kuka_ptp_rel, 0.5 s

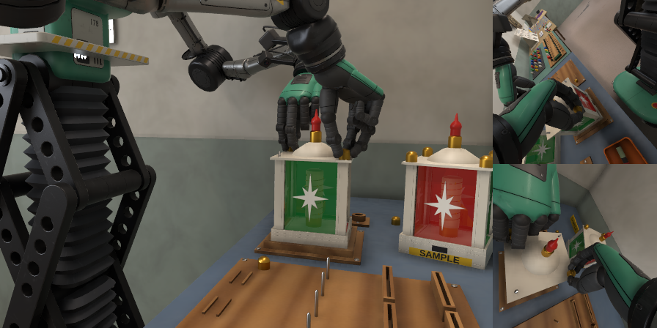R joints 39 22 -59 90 41 -57 6, 475 25 974, -1 0 -100, 68 74 0, 10, tips 14 35 124, 24 59 125, 6 60 125, -10 41 58, -21 40 52. L joints 15 35 -28 102 71 -82 -65, 371 131 972, 1 1 -100, 9 100 2, 9, tips 16 -34 124, 24 -58 125, 6 -58 125, -10 -41 58, -21 -40 53. Torso joints 450. Base. Camera 523 -604 1028, -31 94 -13, 95 31 0

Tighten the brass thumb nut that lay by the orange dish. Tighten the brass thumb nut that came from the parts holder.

R: PTP_REL {A1 -5.88, A2 -7.85, A3 1.97, A4 2.13, A5 -28.66, A6 -15.74, A7 36.37}
R: GRIP(0.0)
R: SET_ring({ring_x 0.0, ring_y 1.8, ring_z -1.9})
R: SET_little({little_x -0.9, little_y 2.3, little_z -1.9})
L: PTP_REL {A1 12.74, A2 -4.89, A3 -9.53, A4 -12.28, A5 4.35, A6 -16.72, A7 -26.63}
L: GRIP(0.0)
L: SET_ring({ring_x 0.1, ring_y -0.5, ring_z -1.0})
